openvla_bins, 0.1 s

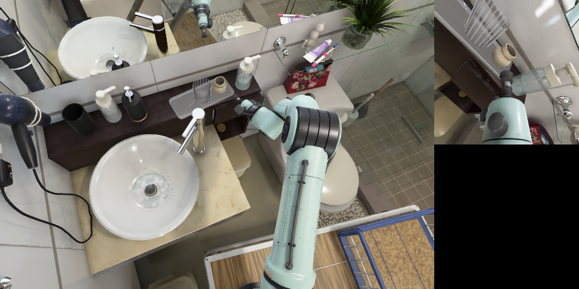R 69 -187 1002, -61 -61 50, 28 -76 -59, 40. Camera 1070, 5 -40 -92

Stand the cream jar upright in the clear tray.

132 130 122 128 128 128 255
